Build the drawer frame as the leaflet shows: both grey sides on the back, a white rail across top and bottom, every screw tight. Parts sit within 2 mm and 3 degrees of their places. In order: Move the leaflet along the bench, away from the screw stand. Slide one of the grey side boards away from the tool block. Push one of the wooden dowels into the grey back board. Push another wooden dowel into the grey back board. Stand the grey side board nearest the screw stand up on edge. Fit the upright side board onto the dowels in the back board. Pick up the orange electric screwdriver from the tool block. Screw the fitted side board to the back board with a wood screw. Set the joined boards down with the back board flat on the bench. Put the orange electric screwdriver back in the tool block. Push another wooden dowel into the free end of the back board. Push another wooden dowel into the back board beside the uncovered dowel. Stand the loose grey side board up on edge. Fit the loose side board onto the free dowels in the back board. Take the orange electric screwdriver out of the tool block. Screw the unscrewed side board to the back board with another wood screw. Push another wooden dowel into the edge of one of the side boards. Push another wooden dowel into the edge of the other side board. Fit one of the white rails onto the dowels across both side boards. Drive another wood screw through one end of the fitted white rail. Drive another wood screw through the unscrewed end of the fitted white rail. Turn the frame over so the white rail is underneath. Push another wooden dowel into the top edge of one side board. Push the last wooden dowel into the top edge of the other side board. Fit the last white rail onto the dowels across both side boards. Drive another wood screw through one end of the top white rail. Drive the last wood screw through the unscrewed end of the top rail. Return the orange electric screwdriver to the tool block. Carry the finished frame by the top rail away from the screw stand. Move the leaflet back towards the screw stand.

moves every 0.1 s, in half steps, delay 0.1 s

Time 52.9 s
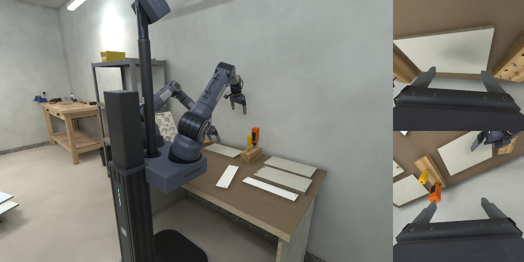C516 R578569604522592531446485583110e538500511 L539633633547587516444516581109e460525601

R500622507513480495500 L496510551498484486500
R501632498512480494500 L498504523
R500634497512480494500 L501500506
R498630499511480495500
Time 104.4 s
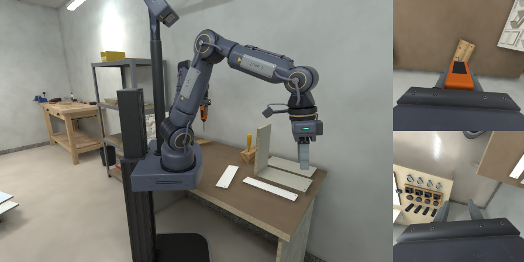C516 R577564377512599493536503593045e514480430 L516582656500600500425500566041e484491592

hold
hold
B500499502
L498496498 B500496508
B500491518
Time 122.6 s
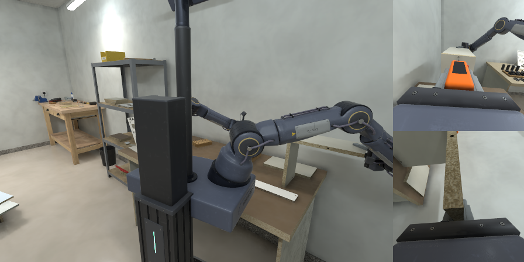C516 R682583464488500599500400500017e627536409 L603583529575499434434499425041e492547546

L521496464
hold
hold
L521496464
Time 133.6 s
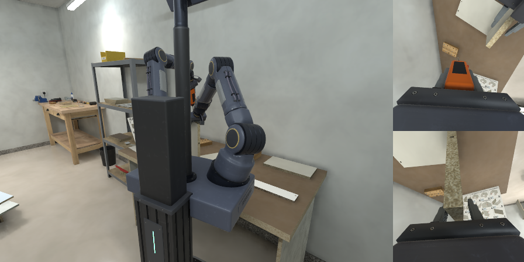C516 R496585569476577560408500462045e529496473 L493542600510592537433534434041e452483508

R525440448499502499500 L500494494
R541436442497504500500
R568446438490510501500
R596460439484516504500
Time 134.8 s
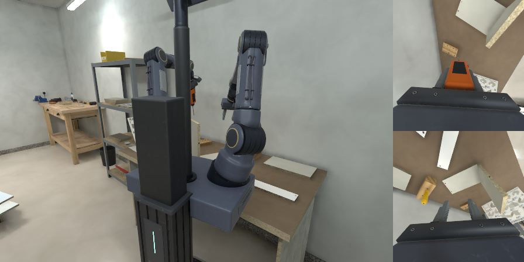C516 R551566534489590542401490497045e552477441 L493542600510592537433534434041e452483508

R619494440483524500500e526498478
R622494440484524498500e525498482
R623496438484524498500
R619496437483524497500
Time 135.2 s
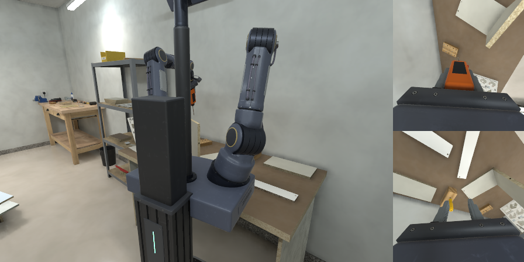C516 R577565522496595532402490515045e559476435 L493542600510592537433534434041e452483508

R619496437483526497500
R616498440486526497500
R618498441486526497500
R619498440486526494500
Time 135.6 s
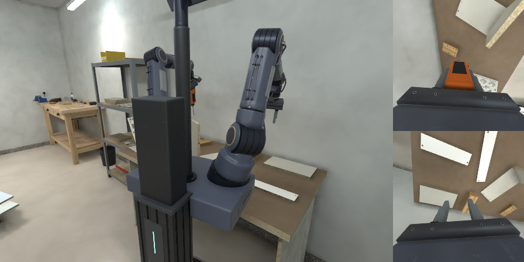C516 R602565510502598521406495534045e564476434 L493542600510592537433534434041e452482508

R612498441486524494500e516512529
R601498446489520494500
R575498460493516496500
R547500474494510497500
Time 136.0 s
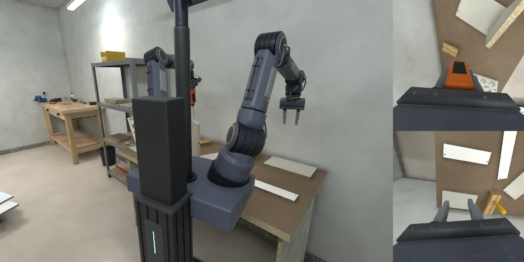C516 R625564498509599512413502549045e568479439 L493542600510592537433534434041e452483508

R523500486496506498500
R506498495499502499500
hold
hold
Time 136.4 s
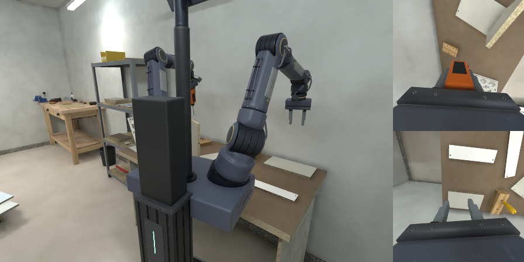C516 R630565496510599509415504552045e569480441 L493542600510592537433534434041e452483508

hold
hold
R497498500
hold
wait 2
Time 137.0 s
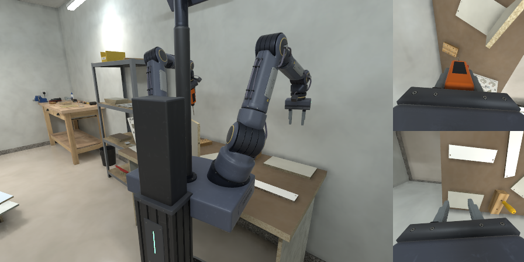C516 R629564496510599509415504552045e569480440 L493542600510592537433534434041e452483508

B500500499
B500502492
B501504482
B502506470
B503508458
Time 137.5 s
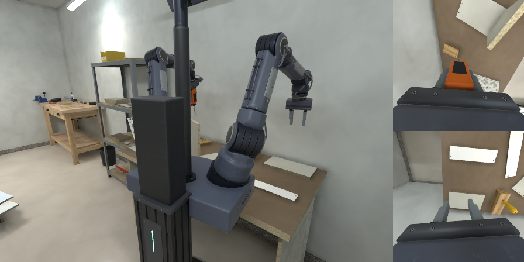C516 R630564494510599509416504554045e569480439 L497542600511592537431534436041e453483509

B504511448
B504513440
B505514434
B505515425
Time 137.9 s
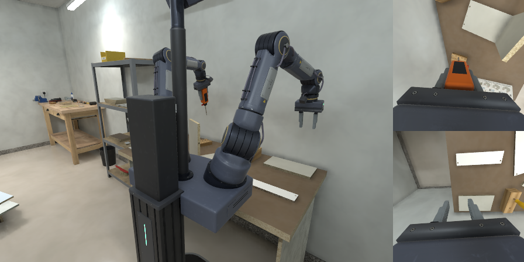C516 R635564477511599507425504566045e567480432 L518542602516592535423534446041e462483518

B506515422
B506516419
B506516421
B505516422
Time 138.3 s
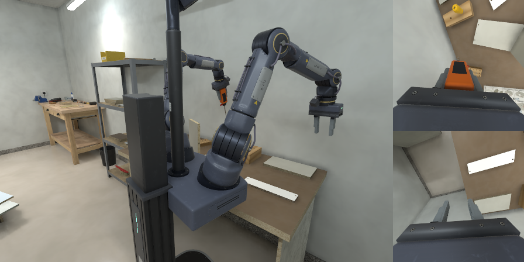C516 R638564450513599505442504581045e561480421 L552542598524592531413534465041e479483529

B505515424
B505514429
B505513436
B504511445
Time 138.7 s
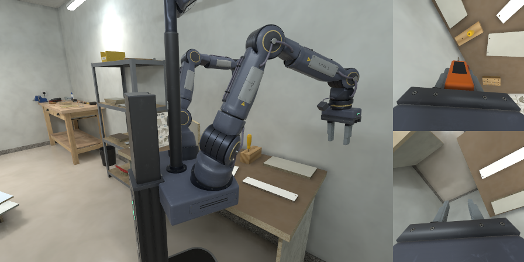C516 R634564423514599502461504592045e553480412 L583542586530592525407534485041e496483535

B503509455
B502507465
B502505476
B501503488
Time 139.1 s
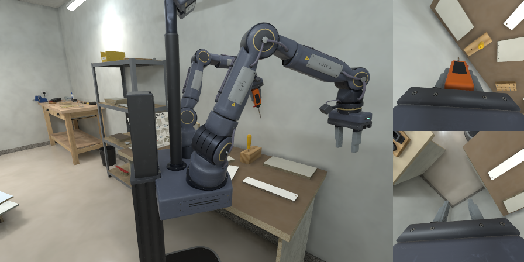C516 R629564407514599500474504596045e547480407 L601542576533592520406534498041e508483537

hold
hold
hold
hold
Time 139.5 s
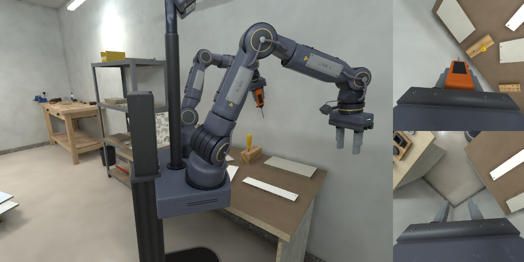C516 R628564405514599499476504597045e546480407 L604542574533592520406534500041e510483537

L500524510500512508500
L503554524499526516500
L507588540499542526500
L508608550499552532500
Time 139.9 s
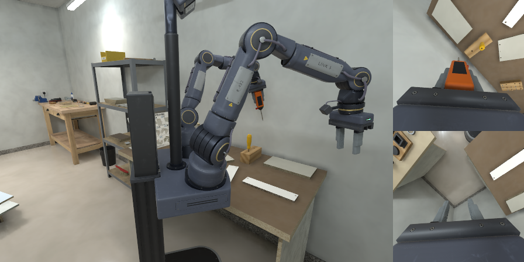C516 R628564405514599499476504597045e546480407 L604548576530594516405529508041e514485539

L510616552495558532500
L508618554493560530500
L506616550493556528500
L505606542493548524500
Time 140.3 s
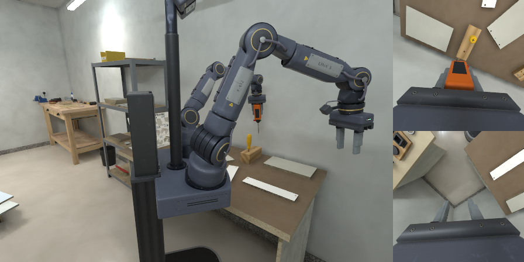C516 R629564405514599499476504597045e546480407 L607572588511599504412508546041e531500550

L501582524496530514500
L500556510498514506500
L498526500
hold
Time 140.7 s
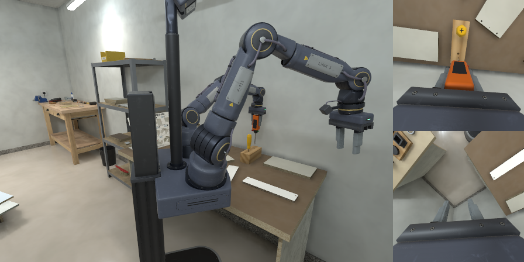C516 R628564405514599499476504597045e546480407 L608591594500600499425501566041e541516556

hold
hold
hold
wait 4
L494508490
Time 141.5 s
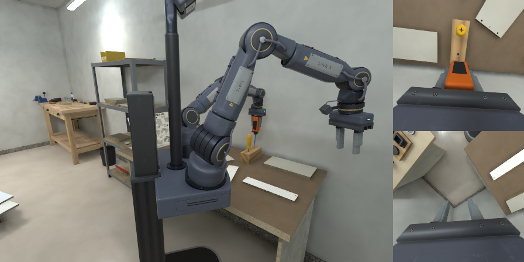C516 R628564405514599499476504597045e546480407 L608593594499600499425500566041e541517556

L491522484
L493526486
L496524494
L498532498
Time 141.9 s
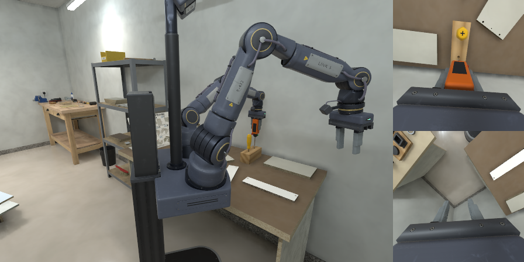C516 R628564405514599499476504597045e546480407 L607597592500600499425500566041e541516556

L496542498
L498552498
L498554498
L498544498
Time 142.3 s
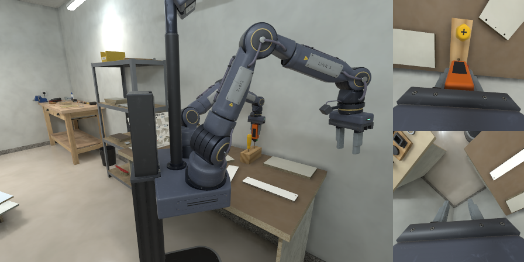C516 R628564405514599499476504597045e546480407 L607608592499600499425500566041e542519557

L498526498
L498512498
hold
hold
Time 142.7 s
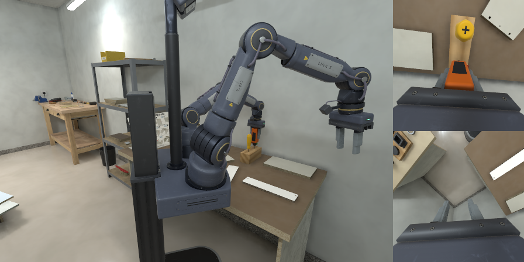C516 R628564405514599499476504597045e546480407 L607613592499600499425500566041e544523558

hold
L498500500500500500522
hold
hold
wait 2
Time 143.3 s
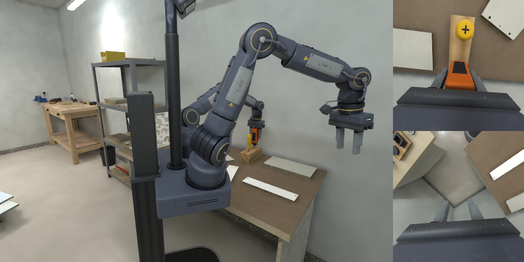C516 R628564405514599499476504597045e546480407 L607613592499600499425500566060e544523558

L498498498
L498484498
L498460498
L498432498
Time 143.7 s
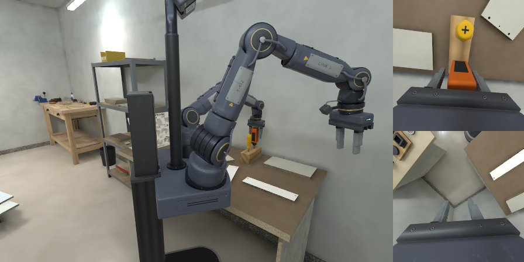C516 R628564405514599499476504597045e546480407 L607612592499600499425500566063e544522558

L498410498
L486402496
L464412491
L435440484e440434496
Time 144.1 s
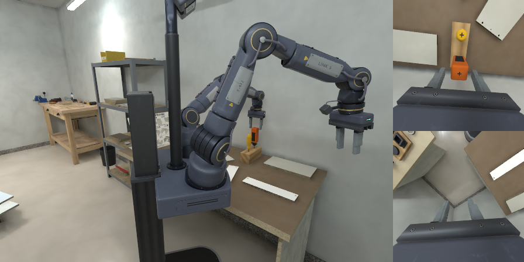C516 R628564405514599499476504597045e546480407 L605594591500600499425500566063e540514556

L411470479
L409492479
L429498481
L458500489
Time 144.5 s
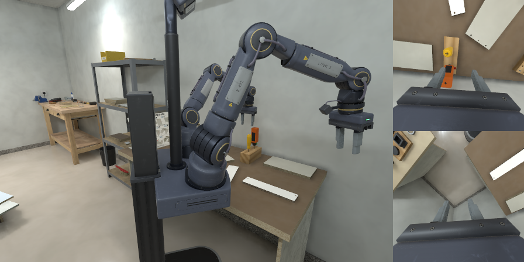C516 R628564405514599499476504597045e546480407 L588588587500600499425500566063e526500554

L482500495
hold
hold
hold
hold
